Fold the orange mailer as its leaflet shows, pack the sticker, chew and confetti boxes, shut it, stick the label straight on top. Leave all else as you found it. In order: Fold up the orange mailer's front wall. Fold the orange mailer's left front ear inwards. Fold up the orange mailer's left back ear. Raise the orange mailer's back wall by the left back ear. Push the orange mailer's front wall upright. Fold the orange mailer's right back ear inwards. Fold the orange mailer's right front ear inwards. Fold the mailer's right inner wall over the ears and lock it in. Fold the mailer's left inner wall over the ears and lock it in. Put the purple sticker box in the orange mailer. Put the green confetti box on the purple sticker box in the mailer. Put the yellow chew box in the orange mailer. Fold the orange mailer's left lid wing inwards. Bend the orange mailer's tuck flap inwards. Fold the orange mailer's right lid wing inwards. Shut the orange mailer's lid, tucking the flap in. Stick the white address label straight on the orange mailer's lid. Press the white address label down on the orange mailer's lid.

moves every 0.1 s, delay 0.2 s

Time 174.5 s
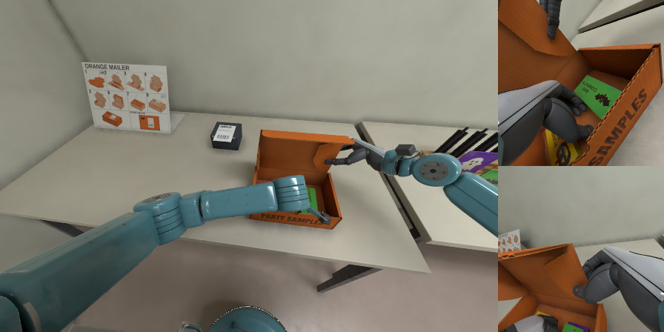C547 R562587340416553512514500599004t511537623i520555624m504556623e628568244 L537620321501600500463501407029t514475624i521432625m504431625e455583291 E505547

Rt502498500i500502500m500503500
Rt503493500i500509500m500508500
Rt504491501i500511500m500509501
Rt505490501i501510500
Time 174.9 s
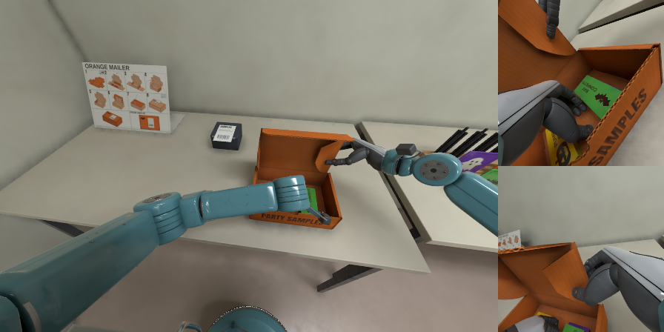C547 R562586340416553512514500599012t511533623i520559624m504560624e628568244 L538620321501600500463501407029t514475624i521432625m504431625e455583291 E505547

Rt505492501i501504501m500503501
R503500500t504495501i501500501
R507500498
R511498496i500499500
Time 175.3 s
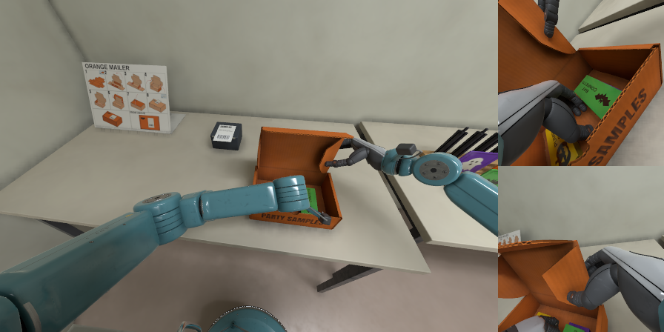C547 R562586340416553512514500599031t515522624i521570625m504568625e628568244 L538620321501600500463501407029t514475624i521432625m504431625e455583291 E505547

R514496495t501501500
R521490496t500503500
R529484497t499503500
R527484499m500501500
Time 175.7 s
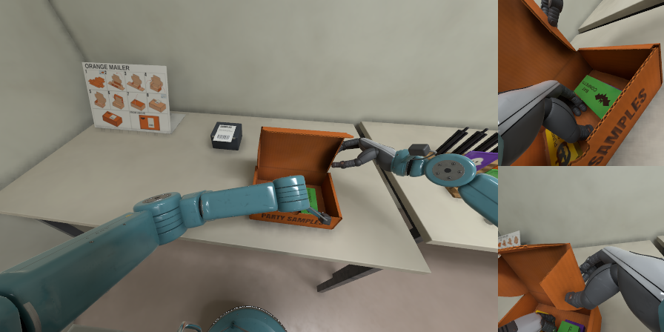C547 R567584338416553512514500599034t517520625i521569625m504568625e630566241 L538620321501600500463501407029t514475624i521432625m504431625e455583291 E505547

R514492500t499510498i500494499m500497500
Rt498503499i500499500m500500501
Rt499505499i500498500m500499500
Rt499498501i500503501m500501500
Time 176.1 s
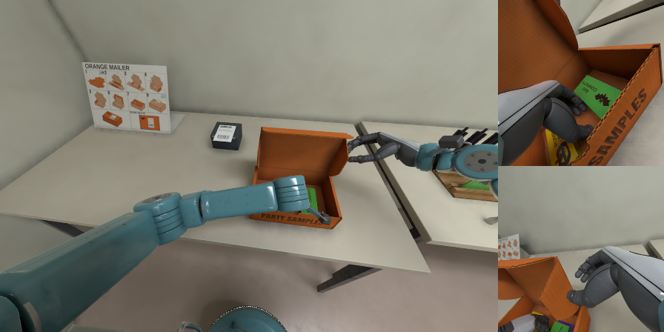C547 R576579337416553512514500599025t516526624i521566625m504567625e632562238 L538620321501600500463501407029t514475624i521432625m504431625e455583291 E505547

hold
Ri500502500
R501502502
hold
hold
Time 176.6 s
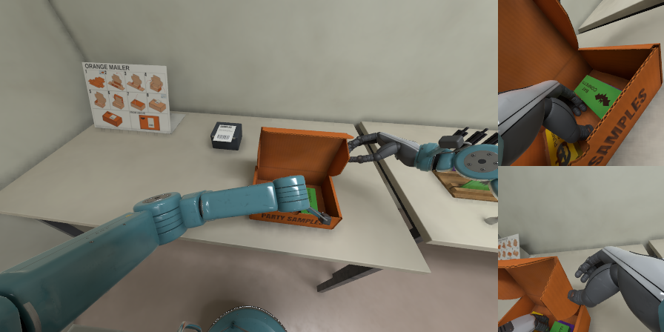C547 R576579338416553512514500599028t515525625i521568625m504568625e632562238 L538620321501600500463501407029t514475624i521432625m504431625e455583291 E505547

hold
R511492517490501504500t500495500i500505500m500505500
R521484532480502508500t500498500i500502500m500503500
R518479535475502510500t500493500i500507500m500507500
R508479527474502509500t500489500i500511500m500511500
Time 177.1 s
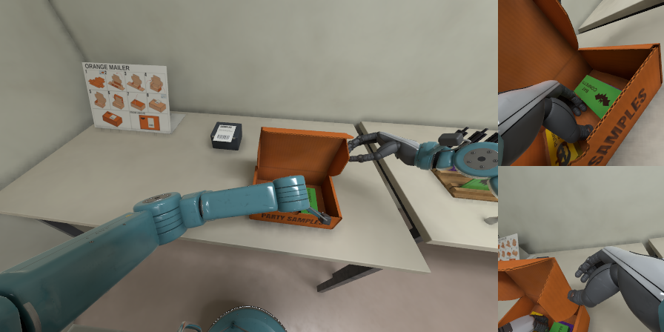C547 R577578340415552509514506599030t515524625i521569625m504569625e631563242 L538620321501600501463501407029t514475624i521431625m504431625e455583291 E505547

R491480512476502508500
R474482498478503507500
R461484486479502507500e499490507
R455486481481502507500
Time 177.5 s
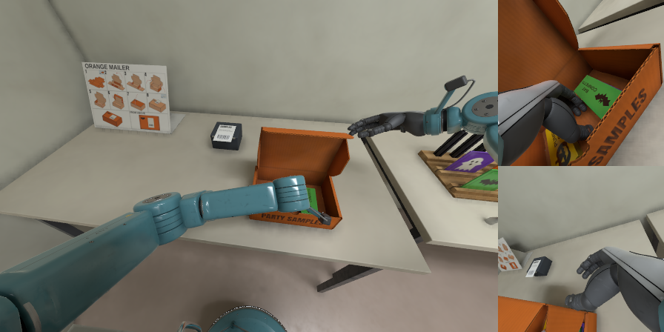C547 R580568350409540494513543589051t515514625i521580625m504580625e624559260 L538620321501600500463501407029t514475624i521432625m504431625e455583291 E505547

R457492482484502506500t500497500i500503500m500503500
R463499486488501505500t500498500i500502500m500501500
R475507491496499501500t500495500i500505500m500504500
R485513494504497498500t500499500i500501500m501500500
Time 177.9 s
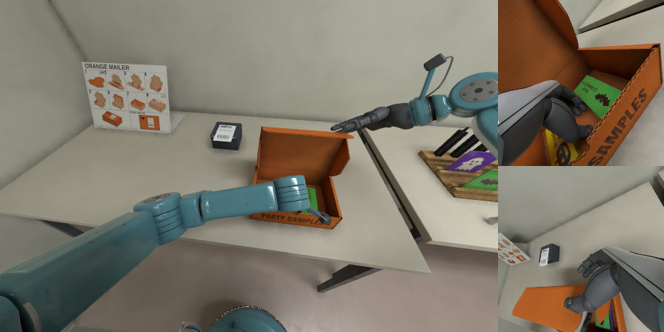C547 R562562343405529488511567573056t515511625i521583625m504583625e623556263 L538619321501600501463501407029t514475624i521432625m504431625e456583291 E505547

R493514496510495494500i500499500
R497512497514494490500t500503500i500497500m500497500
R499511499514493488500t500505500i500495500m500495500
R500511501513493487500t500502500i500495500m500495500
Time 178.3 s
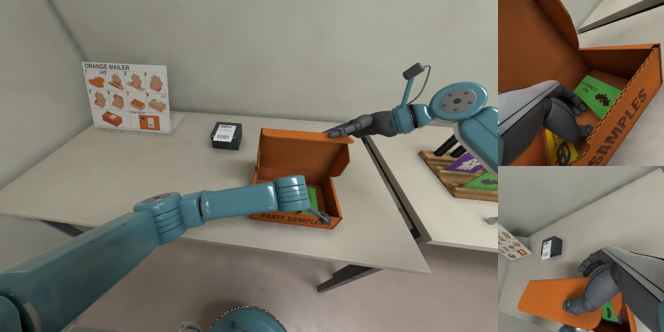C547 R554566339406532485510565576062t515508625i521585625m504585625e623559263 L538619321501600501463501407029t514475624i521432625m504431625e455583291 E505547

R499509502512493487500t499499500i500495500m500495500
R499507502511495489500i500495500m500495500
R500504502507497493500t499506500i500498500m500499500
Rt499515499i500495499m500499499
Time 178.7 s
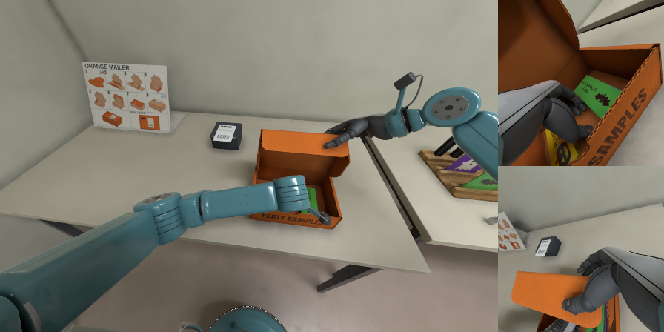C547 R554570338416551484512546588056t517508625i521579625m504579625e623558262 L538619321501600501463501407029t514475624i521432625m504431625e455583291 E505547

Rt499523498i499491499m500497499
Rt499521497i499490498m500496499
Rt499520496i500488498m500491499
Rt499508498i500494499m500492499
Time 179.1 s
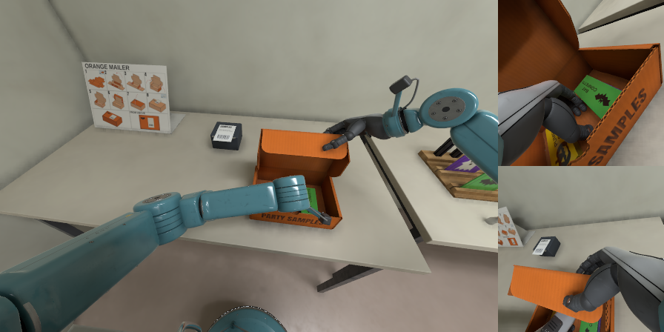C547 R554571339420558485512540591043t518516624i521573625m504576625e623558262 L538619321501600501463501407029t514475624i521432625m504431625e455583291 E505547

Rt499501500i500498500m500494500
Rt499498501i500501501m500497500
Rt500498501i500502501
Rt500499500i500503501
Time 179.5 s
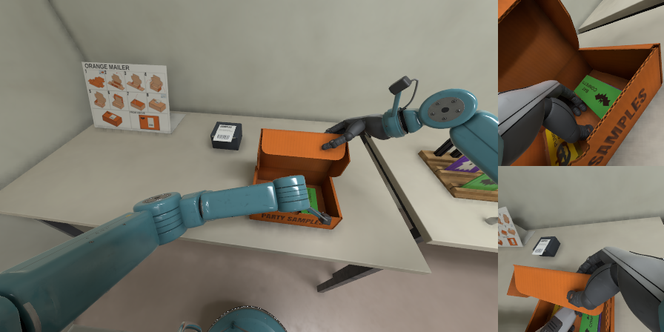C547 R554571339420558486512540591033t516522623i521567624m504573625e623558262 L538619321501600501463501407029t514475624i521432625m504431625e455583291 E505547

Rm500498500
Rt499500500i500502500m500499500
hold
Ri500501500
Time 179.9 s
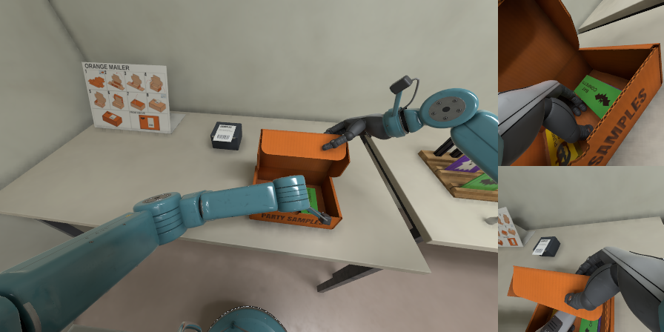C547 R554571339419557485512540591039t517517624i521570625m504573625e623558262 L538619321501600501463501407029t514475624i521432625m504431625e455583291 E505547

Rt498501500
Ri500501500 L498508500
L498497499i500499500
L498482498t501502501i500498500m500499500e501491506
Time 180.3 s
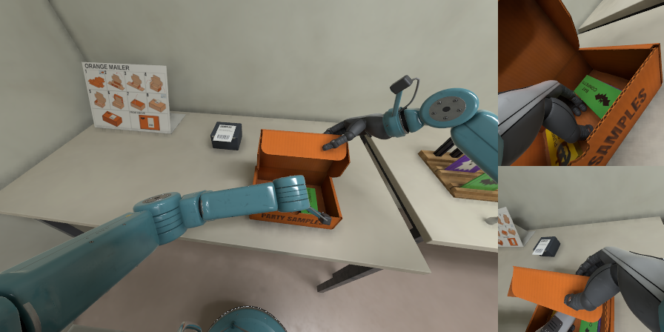C547 R554571339419557485512540591041t517516625i521571625m504573625e623558262 L538619321501600501463501407029t514475624i521432625m504431625e455583291 E505547

Rt498502500 L498463493i500498500m500498500e503485509
Rt498504500i500503500m500504500 L496453486t500502500e502479513
Rt497505500 L487458485m500499500e493478515
Ri500503500 L475469489e480478516
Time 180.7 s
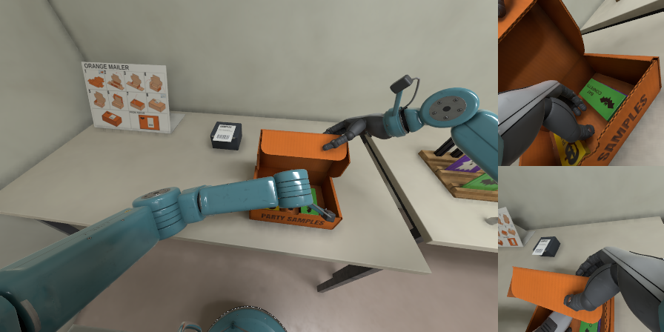C547 R554571338419557485512540591042t517515625i521572625m504572625e623558262 L537612319500600500463500407032t515477624i521430625m504430625e456580293 E505547

Rt497505499 L461481493e463477517
Rt497505499 L451490497500500500500e451480513
Rt496505499 L447495501502499500500e446490503
R500502499502500500500 L447498504504499499500e445497495
